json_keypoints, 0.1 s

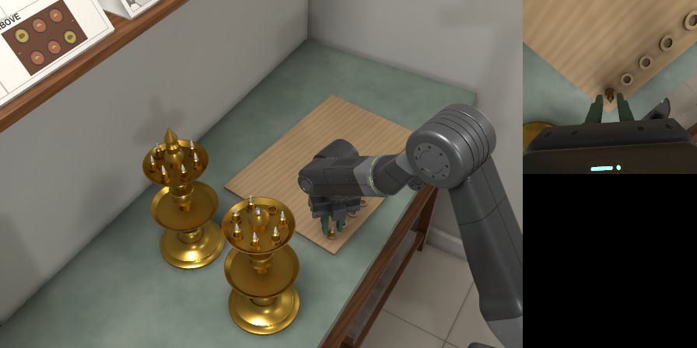R 513 -299 845, 0 0 -100, -87 -50 0, 25. Base. Camera 346 550 1912, 26 -65 -72, -94 -34 -4
{"arm": {"points": [513.3, -298.6, 965.4, 532.5, -287.6, 845.4, 493.8, -310.0, 845.5]}, "base": [0.0, 0.0, 0.000]}

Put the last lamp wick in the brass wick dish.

{"arm": {"points": [512.0, -298.6, 955.4, 531.3, -287.7, 835.4, 492.6, -310.1, 835.5]}}
